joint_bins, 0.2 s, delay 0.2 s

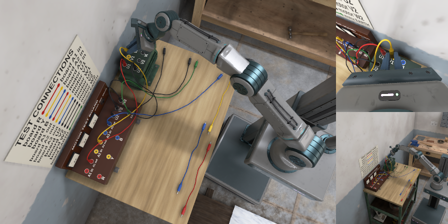R joints 100 56 0 41 37 56 -61, 38 -799 223, 42 -55 -73, -79 -61 0, 11. Torso joints 497. Base. Camera 440 -411 1171, -25 -12 -96, -49 87 2

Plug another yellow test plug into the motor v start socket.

128 127 129 131 129 126 126 12 128 128 128 128
